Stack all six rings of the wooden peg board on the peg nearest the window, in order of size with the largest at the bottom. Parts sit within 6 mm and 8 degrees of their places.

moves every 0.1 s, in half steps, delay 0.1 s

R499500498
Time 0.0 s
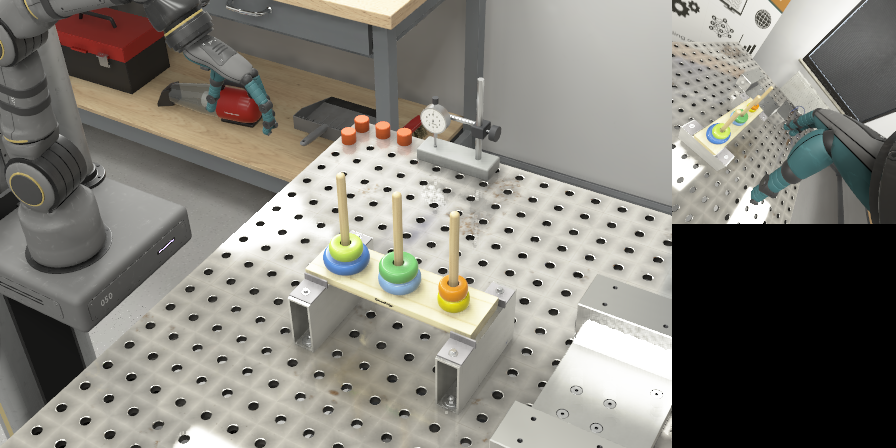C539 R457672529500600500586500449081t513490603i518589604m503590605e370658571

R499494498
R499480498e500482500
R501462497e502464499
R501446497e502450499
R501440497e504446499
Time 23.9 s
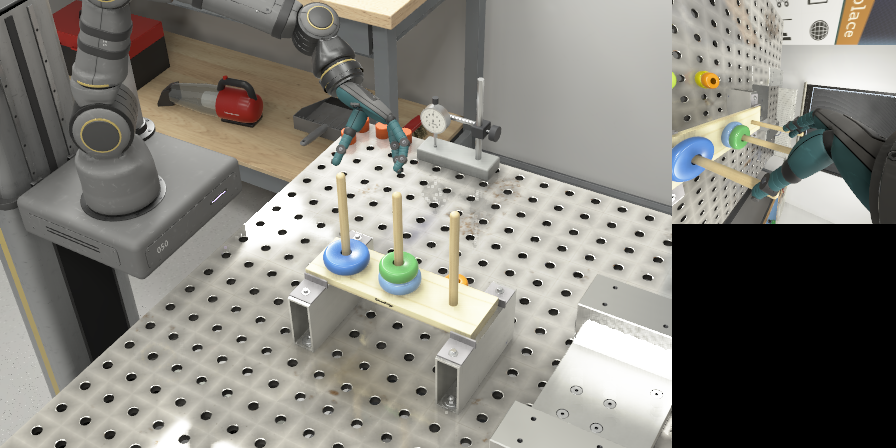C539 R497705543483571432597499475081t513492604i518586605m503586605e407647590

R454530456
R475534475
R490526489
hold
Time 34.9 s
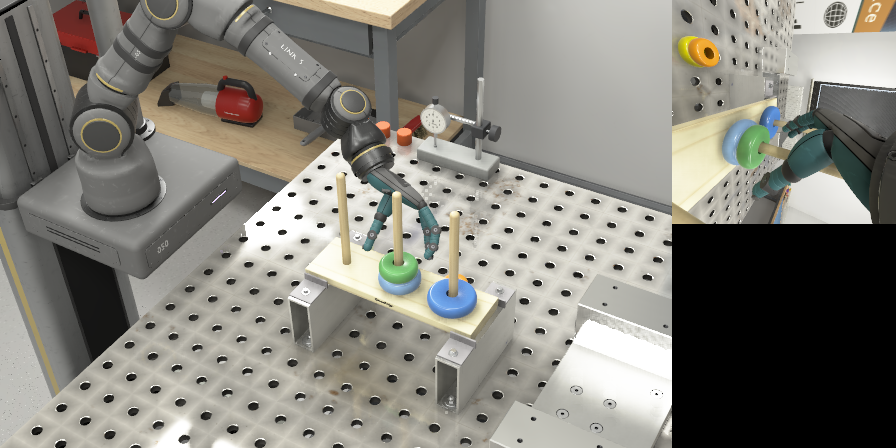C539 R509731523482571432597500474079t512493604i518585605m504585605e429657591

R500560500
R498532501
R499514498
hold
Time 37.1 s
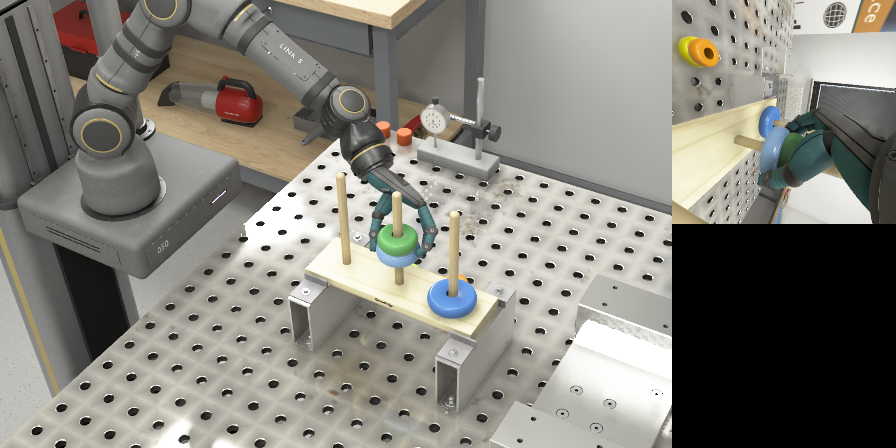C539 R509725523482571432597499475057t513505605i518575605m503573605e428657591

R499384498
R499384498
R501386497
R510398492
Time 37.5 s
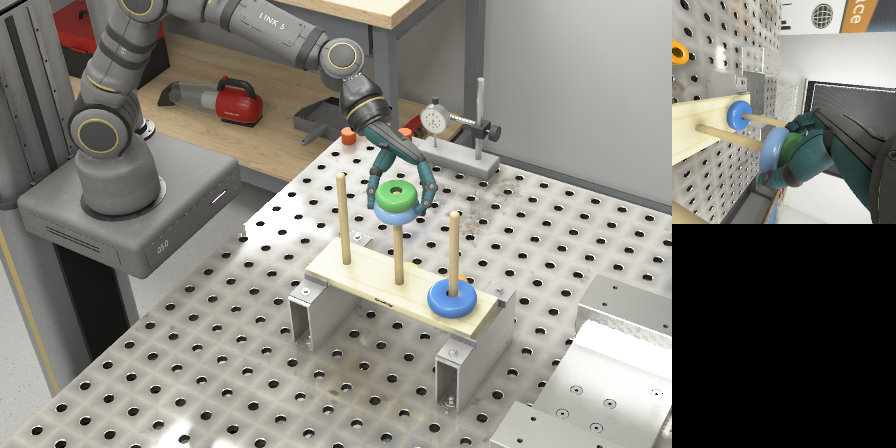C539 R509705523482571432597500475057t513505605i518575605m503573605e421652588

R525414481
R553442464
R578470449
R588498442
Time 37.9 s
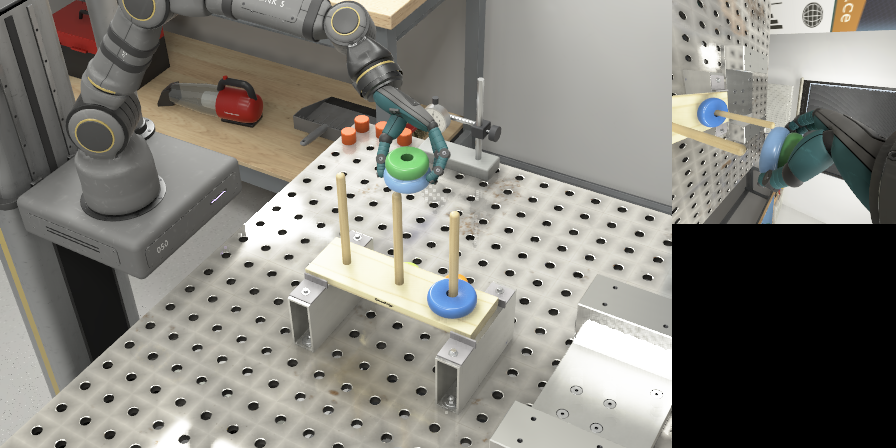C539 R514692520482571432597500474057t513505605i518575605m503573605e422653585

R579516447
R555530461
R531534477
R513526489
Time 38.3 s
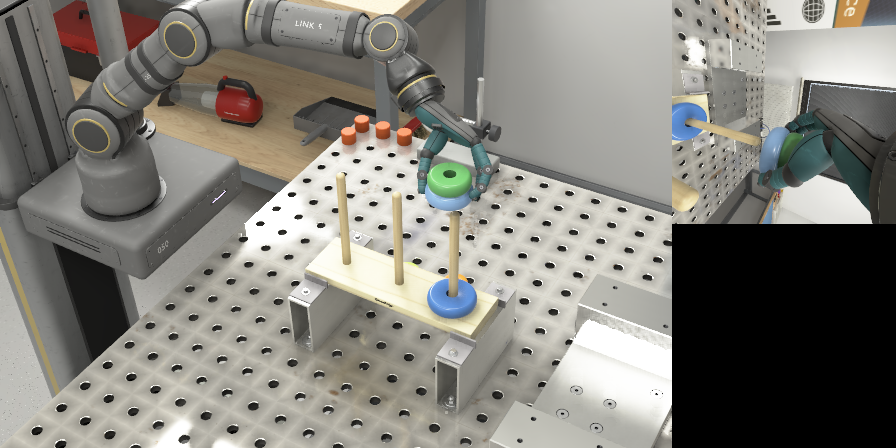C539 R527695512482571432597500474057t513505605i518575605m503573605e436666578

hold
hold
hold
hold
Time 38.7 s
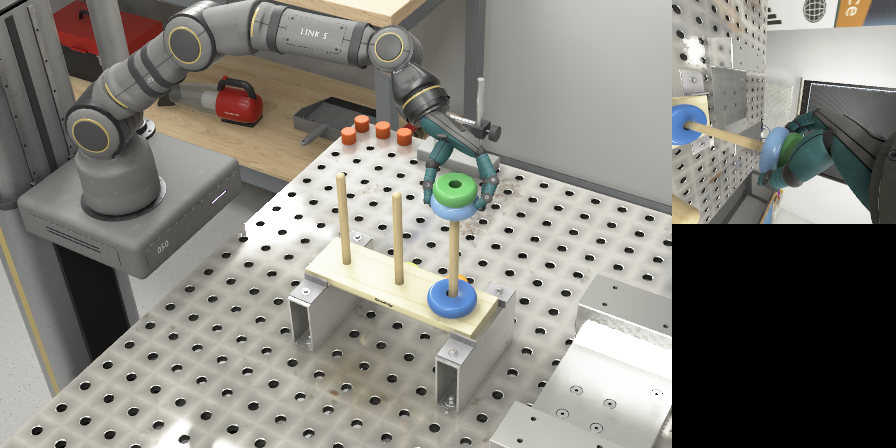C539 R528697511482571432597500475057t513505605i518575605m503573605e438668577

R497508499
R497516499
R497528499
R499534498
R499544498
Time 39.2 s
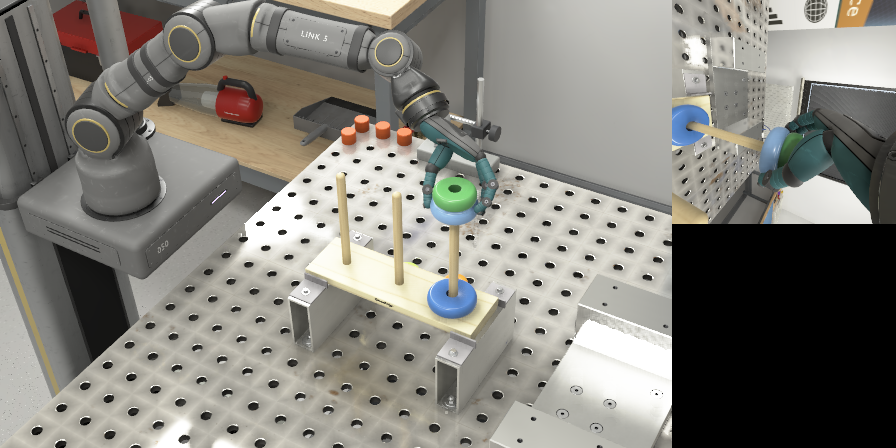C539 R528700511482571432597500475057t513505605i518575605m503573605e438667578

R497552499
R497568499
R498586501
R500598500
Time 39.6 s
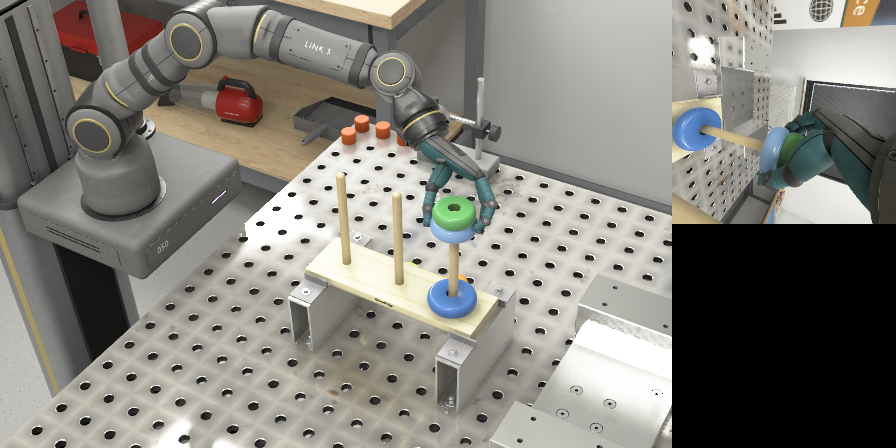C539 R528708511482571432597500475057t513505605i518575605m503573605e438668579

R500602500
R499600498
R497592499
R497572499
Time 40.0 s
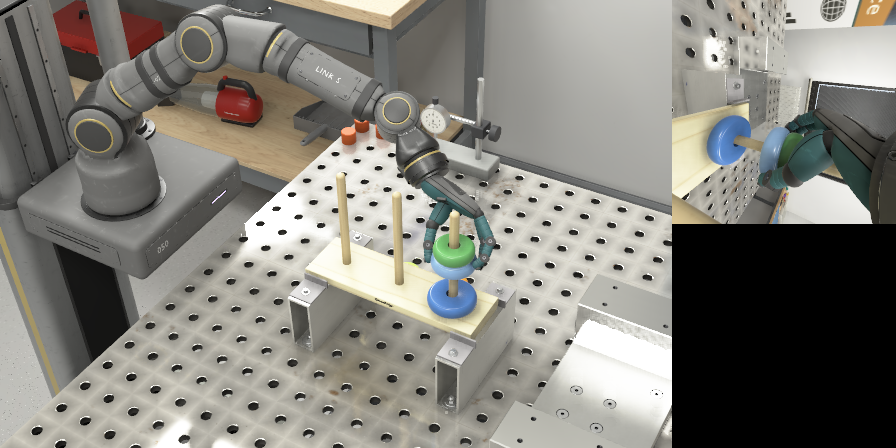C539 R528725511482571432597500474057t513505605i518575605m503573605e442671581

R497548499
R500524500
hold
hold
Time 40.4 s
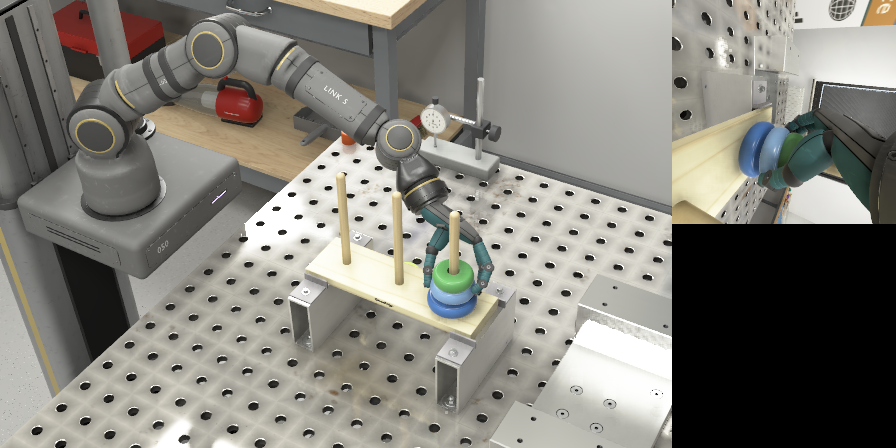C539 R528736511482571432597500474057t513505605i518575605m503573605e445675582

hold
R497500499t501517499i499487500m501494500
Rt500506500i500496500m500498500
Rt500499500i500501500m500501500
R499498498t500499500i500501500m500501500
R499486498t500498500i500502500m500502500
R499466498t500498500i500502500m500502500
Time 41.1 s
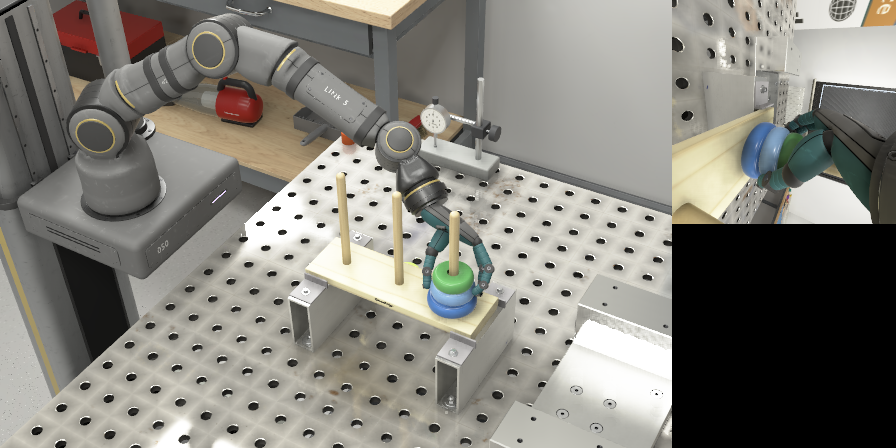C539 R528736511482571432597500475061t513503605i518577605m503575605e445675582

R499430498t500495500i500505500m500507500
R497400499i500504500m500506500
R497376499
R497366499
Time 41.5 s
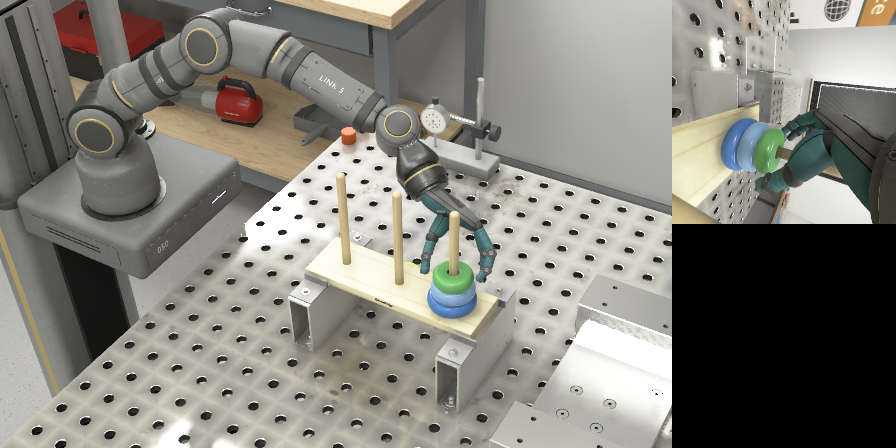C539 R528726511482571432597500475070t513498605i518581605m503580605e442672581

R499366503
R495376510
R488406533
R478438562
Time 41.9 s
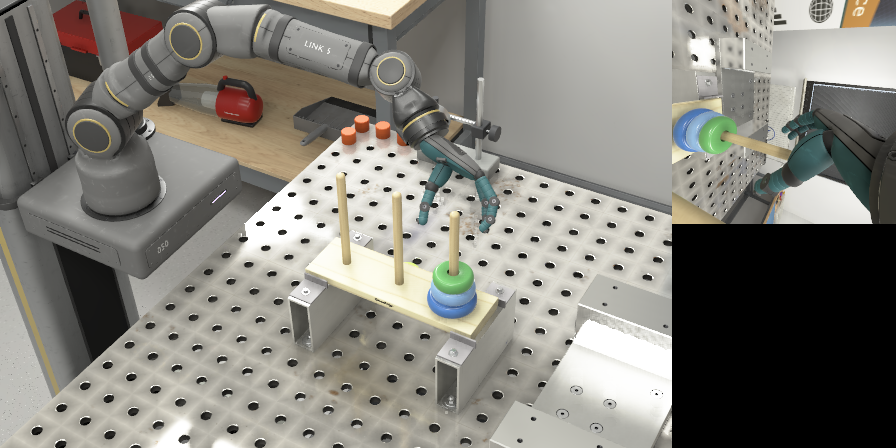C539 R528704512482571432597500475072t513497604i518582605m503581605e438667579

R468468595
R462486615
R457496627500504500500
R456504630501510502500
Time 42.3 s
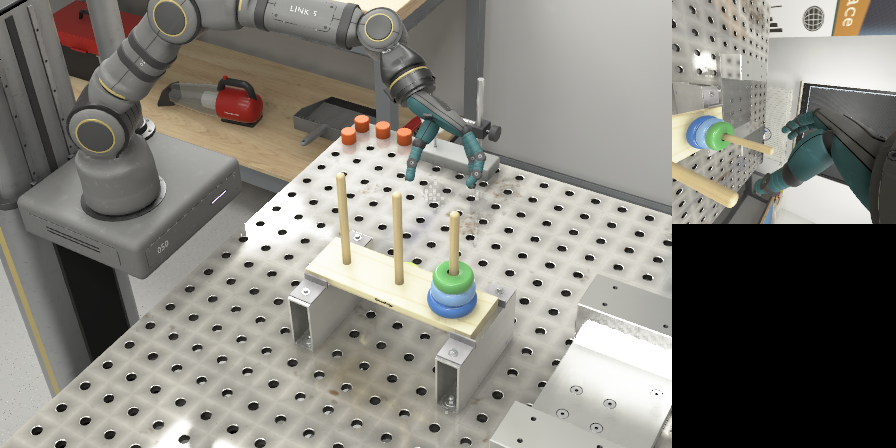C539 R523696526483571432597499475072t513497604i518582605m503581605e431659586

R457520627501518502500
R461542618501524502500
R470574594500528500500
R478604568500530500500
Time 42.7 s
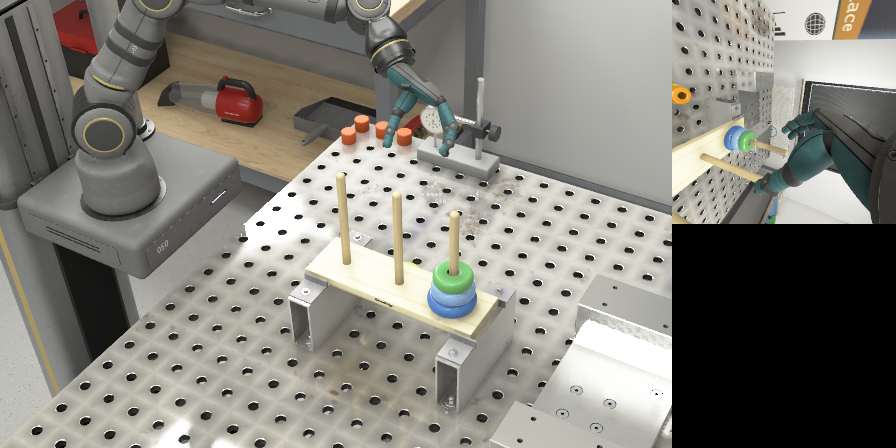C539 R516699548477571433595500467072t513497605i518582605m503581605e424654595

R489624537500530500500
R495636516501530502500
R501640502500530500500
R501642497500530500500
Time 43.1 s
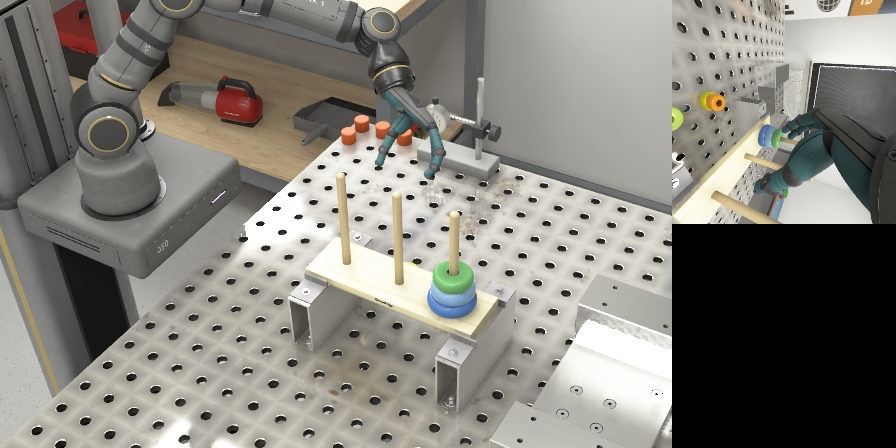C539 R513718557466571438587500451072t513497605i518582605m503581605e430659601

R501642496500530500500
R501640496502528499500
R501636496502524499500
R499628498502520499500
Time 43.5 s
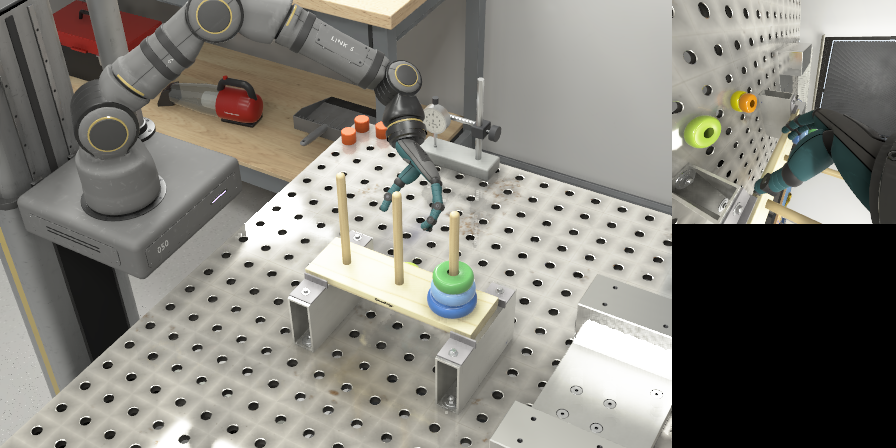C539 R513743557455570445577500436072t513497605i518582605m503581605e442673604

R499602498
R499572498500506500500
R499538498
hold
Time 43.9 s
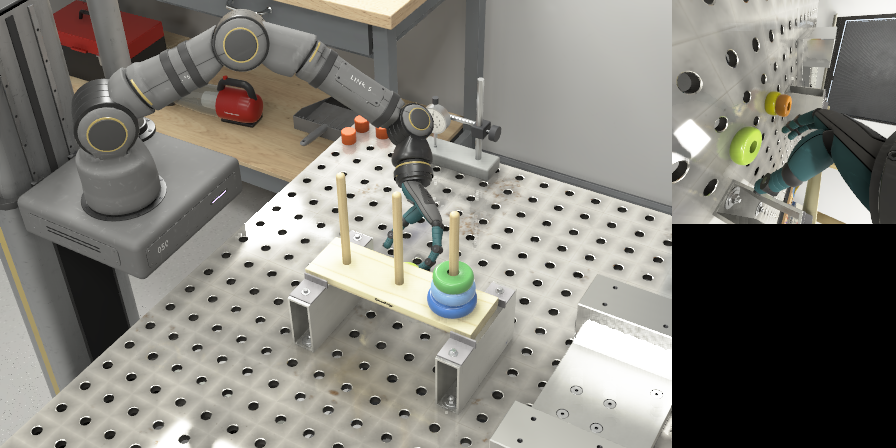C539 R513761557450571450571500430072t513497605i518582605m503581605e449685604

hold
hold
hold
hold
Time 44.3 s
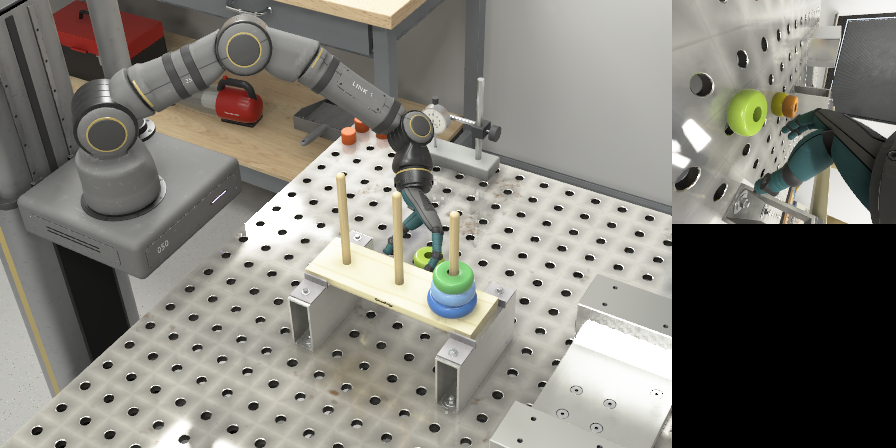C539 R513764557450570450571500430072t513497605i518582605m503581605e450687604

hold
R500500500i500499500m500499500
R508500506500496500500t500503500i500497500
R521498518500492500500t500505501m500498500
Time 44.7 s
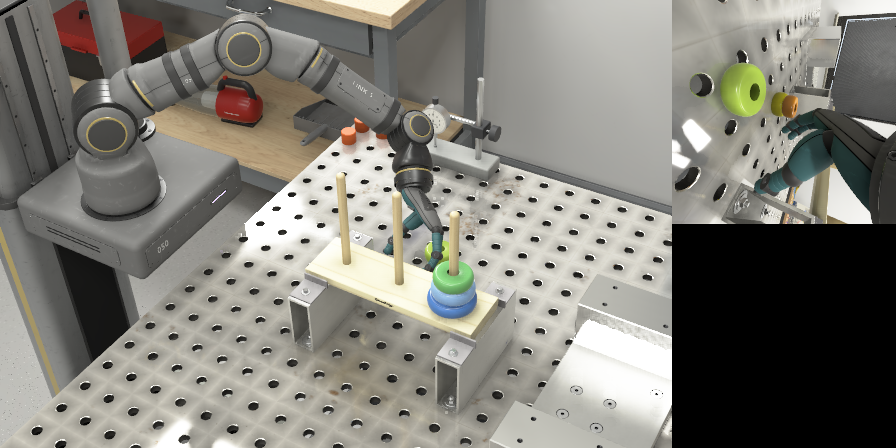C539 R513763557450571450571500430072t513497605i518581605m503581605e450687604

R541498537502484499500t500502500m500498500
R558496555502480499500t500501500i500499500m500499500
R564498561500476500500t500506500i500496500m500498500
R558502557499478498500t500500499i500499500m500499500
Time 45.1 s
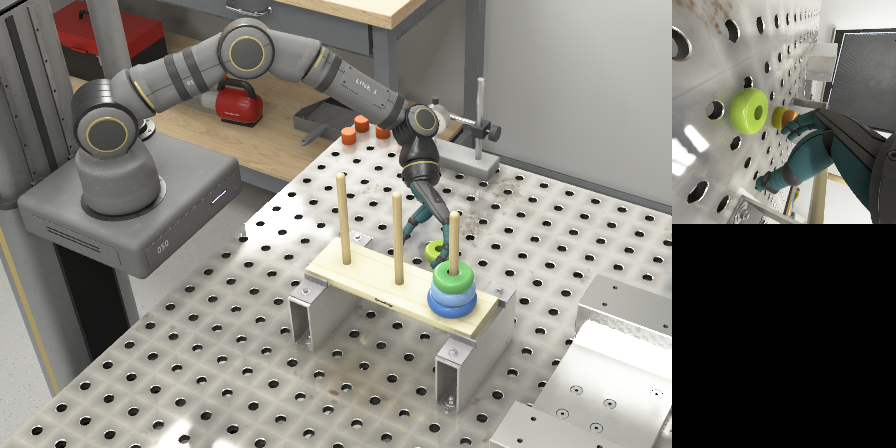C539 R519763562454571446576500435066t513500605i518579605m503579605e450690605

R540518538t500504500i500496500m500497500
R523534520t500498500i500501500m500498500
R508542506500498500500t500499500
R503538501i500501500
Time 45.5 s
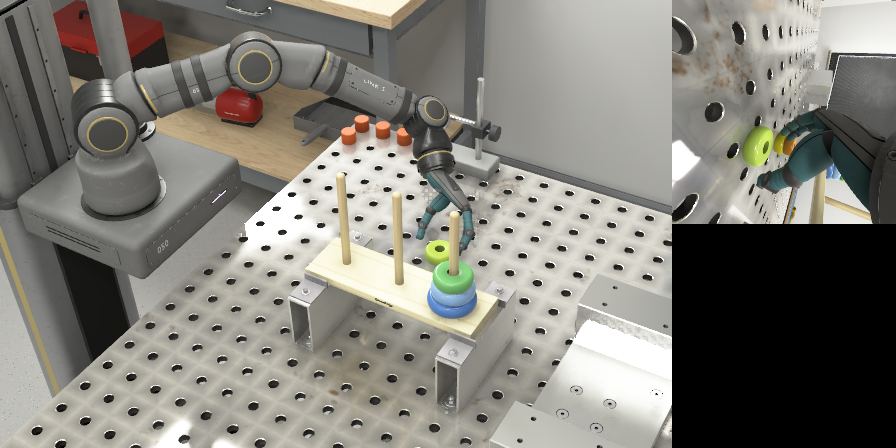C539 R527766570460571442582500442061t513503605i518576605m503577605e452697607

R499526498
hold
hold
hold
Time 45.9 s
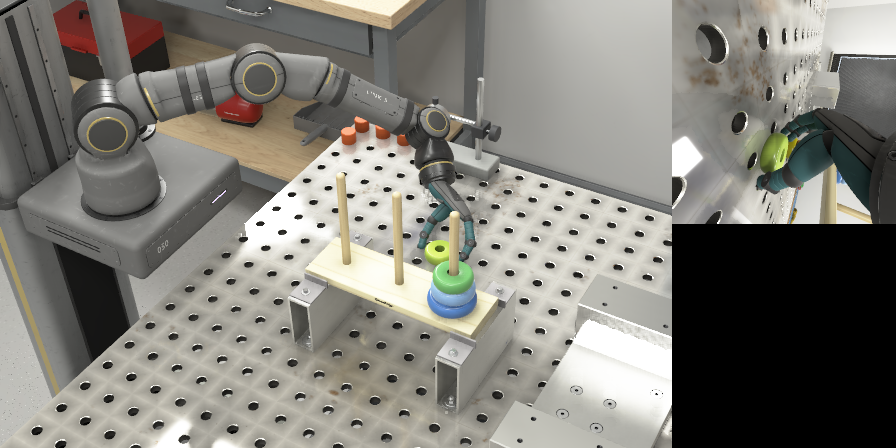C539 R527771570460571442582500443062t513502605i518577605m503577605e453702606

Rt500503500i500497500m500497500
Rt500508500i500491500m500492500
Rt500512500i500488500m500488500
Rt500512500i500488500m500488500
Rt500502500i500495500m500491500
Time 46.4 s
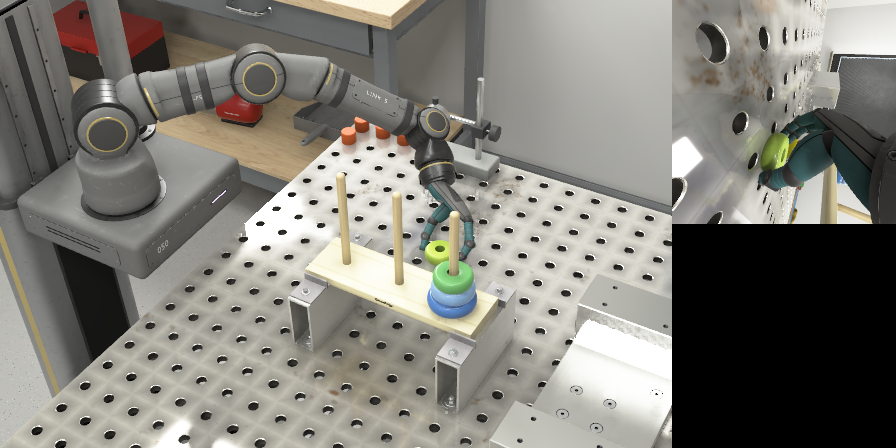C539 R527771570460571442582500443050t513508605i518570605m503570605e453702606

Rt500504500i500497500m500502500
Rt501511499i500495499m500502499
Rt501516498i500493499m500501499
R499496498t501514499m500498499
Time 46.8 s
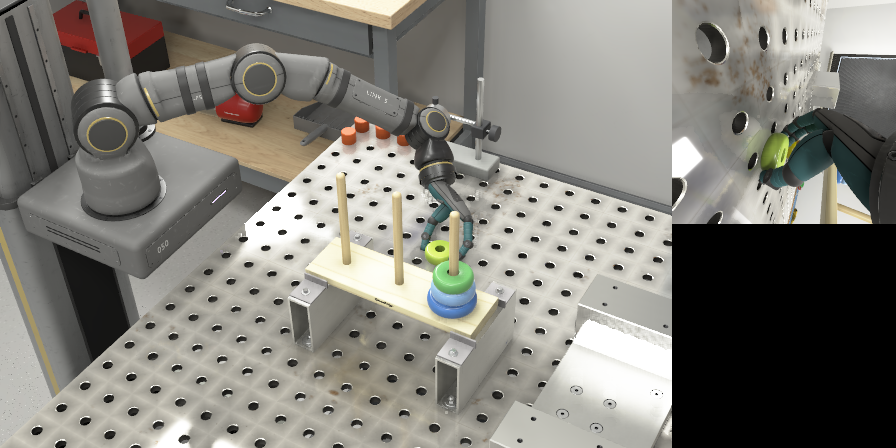C539 R527771570460571442582500443047t513508605i518568605m503567605e453702607

R499484498t501514498i500489499m500494499
R499464498i500488499
R496430499500498500500
R494398500500496500500
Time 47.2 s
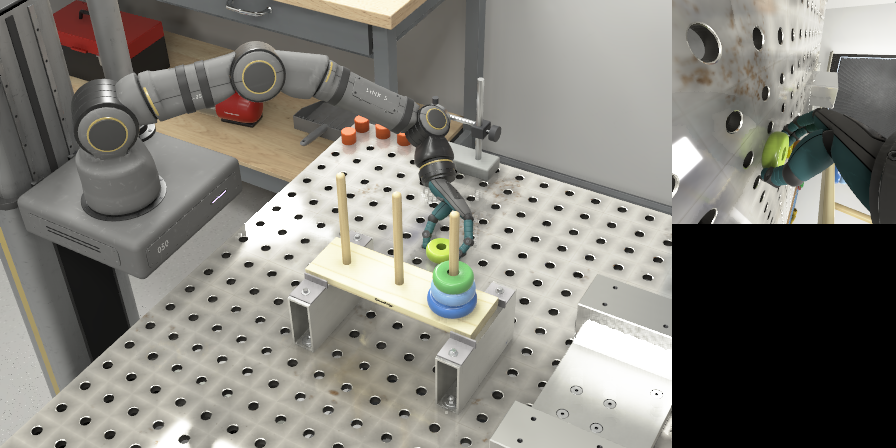C539 R527769570460571442582500443045t513510604i518569605m503567605e453700607

R492374501500490500500
R490362501500488500500
R488358502500484500500
R488356502501484502500
